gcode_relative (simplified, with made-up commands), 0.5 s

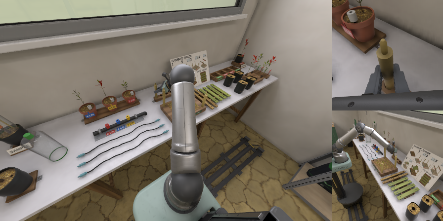R 675 -216 102, 59 57 -57, 70 -72 0, 18. Base. Camera 0 108 661, 58 -36 -73, -53 -85 0

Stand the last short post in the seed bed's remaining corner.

G91 G1 X-0.6 Y0.5 Z27.5 A0.0 B0.0 C0.0 S10.5
